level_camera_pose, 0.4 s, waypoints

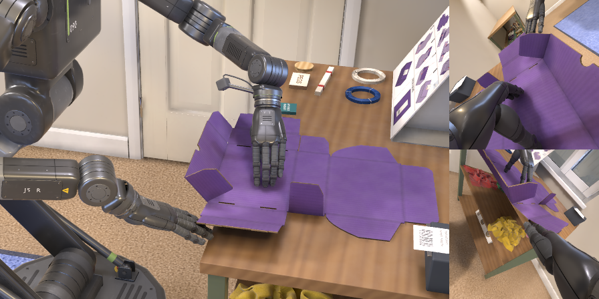R -111 907 1165, 4 100 2, 93 -4 37, 29, tips 55 104 75, 27 143 97, 4 152 104, -18 145 98, -39 121 88. L 99 887 1438, 1 100 -4, 2 4 100, 96, tips 15 13 123, 21 -106 124, 3 -106 125, -13 -107 122, -28 -104 102. Base. Camera 1662, 1 50 86, 100 -2 0
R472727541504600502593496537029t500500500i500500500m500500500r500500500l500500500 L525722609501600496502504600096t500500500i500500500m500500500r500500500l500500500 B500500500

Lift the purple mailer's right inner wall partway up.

R485721539508599507577489563030i499501499m500502498r500500499l500502497 L524726611500600497502503600089t500483504m502513502
